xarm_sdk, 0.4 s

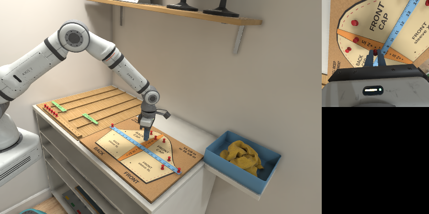R 431 -470 64, 0 0 -100, -98 -18 0, 12. Base. Camera -355 -787 665, 85 28 -45, 36 -93 10
arm.set_servo_cartesian([430.9, -470.3, 63.7, 179.8, 0.2, -79.7])
arm.set_gripper_position(90)
base.move(0.0, 0.0, 0.0)

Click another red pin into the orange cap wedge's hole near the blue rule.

arm.set_servo_cartesian([430.3, -471.0, 61.4, 179.9, -0.1, -79.7])
arm.set_gripper_position(0)
base.move(-0.1, 0.0, 0.0)
